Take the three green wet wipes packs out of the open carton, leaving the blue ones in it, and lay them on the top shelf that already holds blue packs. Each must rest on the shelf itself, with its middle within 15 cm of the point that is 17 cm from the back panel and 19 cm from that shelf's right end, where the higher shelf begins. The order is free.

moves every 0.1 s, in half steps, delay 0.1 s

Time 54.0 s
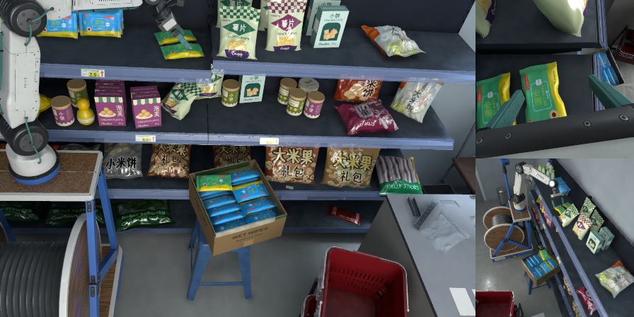C545 R473711623559579515530495405109

R542482402492510498500
R549484406493510496500
R557486408497510493500
R564494412499510490500
R567504419501508491500
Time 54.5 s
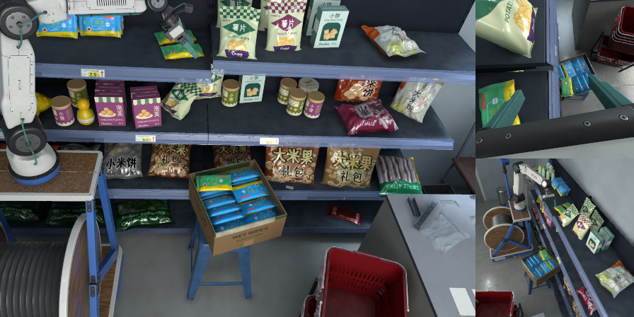C545 R486706597563577506522489403109

R567520426500508493500
R563542433500508496500
R553566446501506498500
R544582458501506498500
R532596470503506499500
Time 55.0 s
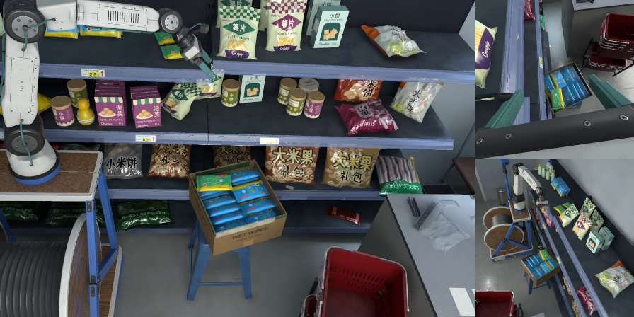C545 R503718578566575502515489402109

R521600480503504502500
R513604489502502501500
R508606495503502499500
R502604501
R500606504504500500500
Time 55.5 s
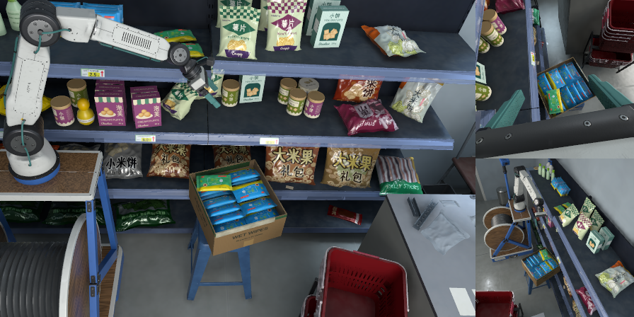C545 R508749575566575502512492401109

R498606508
R496604507503500502500
R494606510505498503500
R495606509507498504500
R495606509506498506500
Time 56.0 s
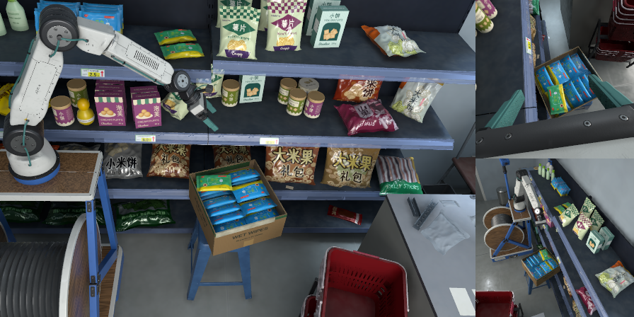C545 R507776577565576506513497401109

R494604510508498507500
R494606510507498509500
R497606510506498510500
R497608510504498512500
R498608508504500512500
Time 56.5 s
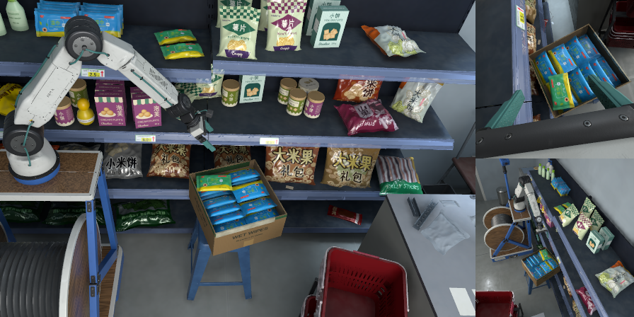C545 R506805580558581511515503401109

R499606509503500511500
R499604509501502510500
R500600507500502507500
R503590507501502505500
R503574507
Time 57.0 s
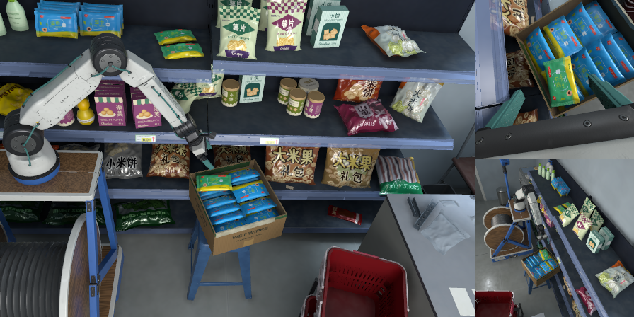C545 R506834582548587512513506401109

R503554507
R501532505505500496500
hold
R500500500
hold
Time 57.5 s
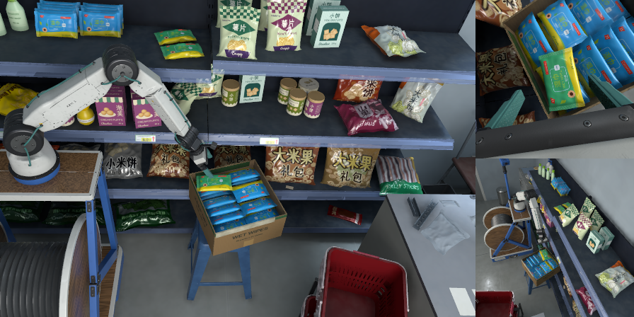C545 R506844583548587512512507401109

R500500500
hold
hold
hold
R507512500500498500497
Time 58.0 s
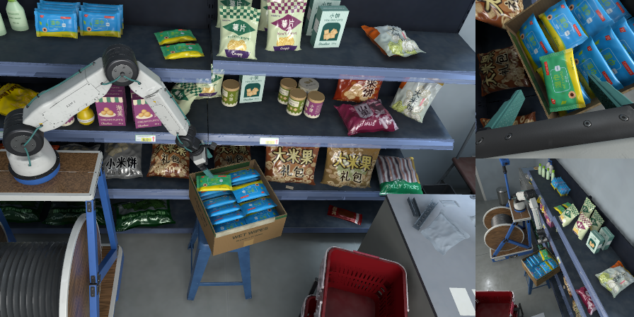C545 R506844583549586513512508401109

R516528500499498502500
R527548502
R536558503
R535568504500502500497
R529570506
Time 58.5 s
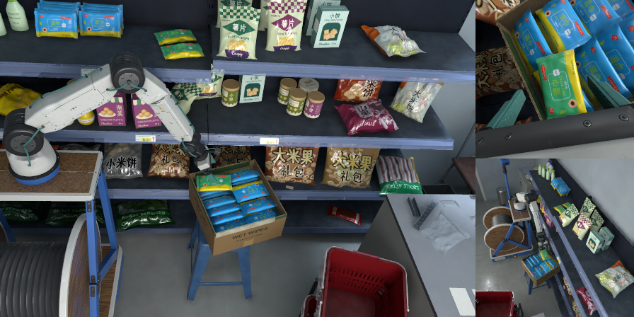C545 R513856583547587513513507401105

R519560504
R511546502
R504534500498500499500
R500530500
R499526502
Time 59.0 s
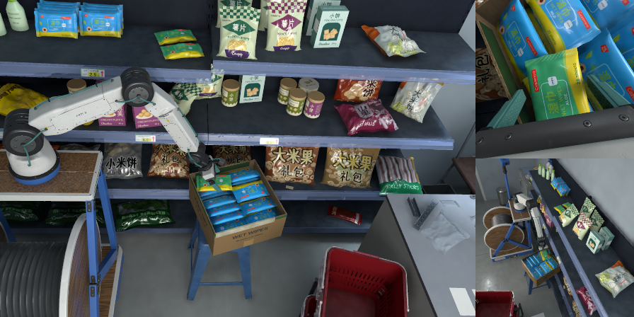C545 R516871584548587512512507401105

R500522500
R500514500
hold
hold
hold
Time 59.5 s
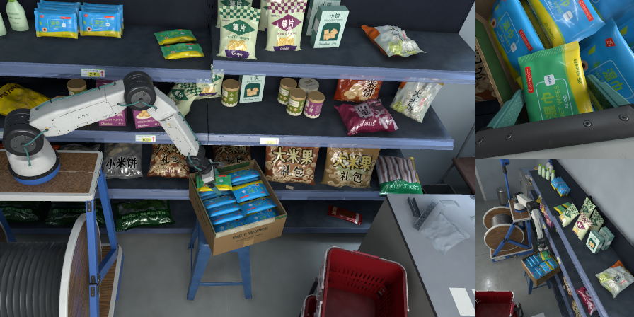C545 R517874584548587512512507401105

R500498500500500500497
hold
R500500500
R500500500500500500497
hold
R500500500500500500497
hold
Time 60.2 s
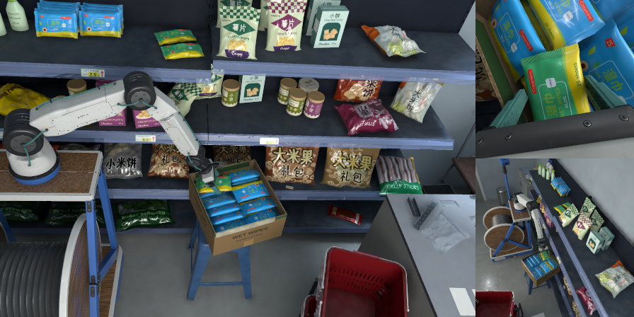C545 R517874584548587512513507401096

R500500500500500500497
hold
R500500500500500500497
hold
hold
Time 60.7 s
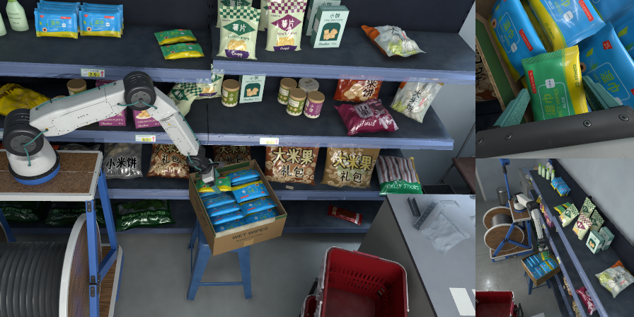C545 R517874584548587512513507401090

hold
hold
hold
hold
hold
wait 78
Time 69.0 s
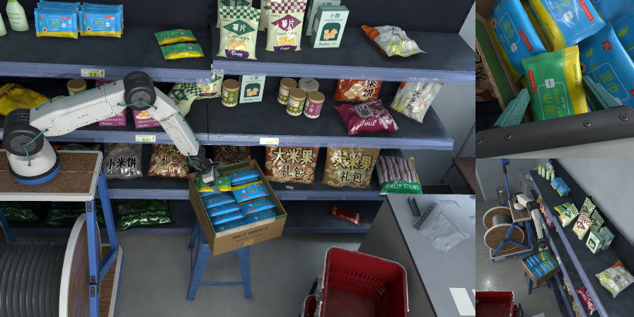C545 R517874584548587512513507401090

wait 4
R500498500500500500513
R502500501
R502502501501500503500
R503504502
R504508500
R502516501
R500518500
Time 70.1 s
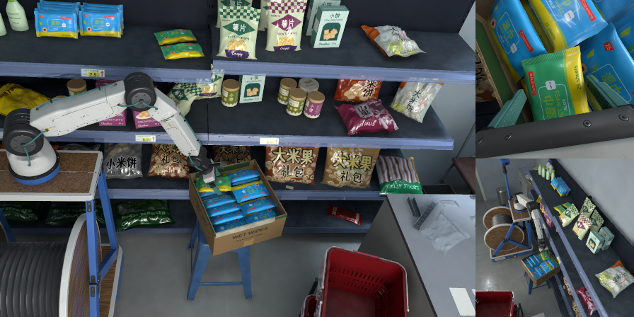C545 R517876585547588512512507401103

R500514500
hold
hold
hold
R500500500
